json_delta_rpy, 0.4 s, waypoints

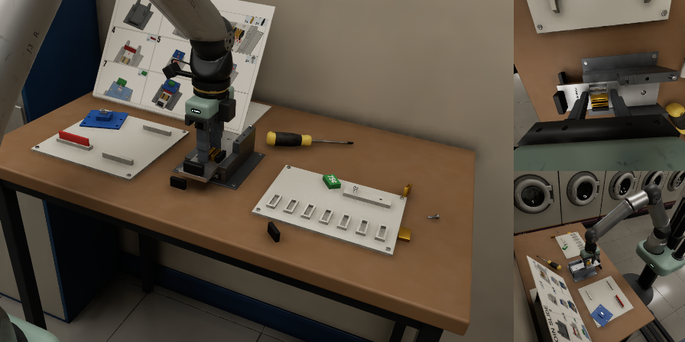R 587 -39 51, 0 0 -100, 100 0 0, 41. Camera -150 -404 513, 80 29 -52, 38 -92 7

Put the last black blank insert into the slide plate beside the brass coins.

{"arm": {"position": {"x": -1.4, "y": -2.9, "z": 29.9}, "rotation": {"roll": 0.0, "pitch": 0.0, "yaw": 0.5}}}
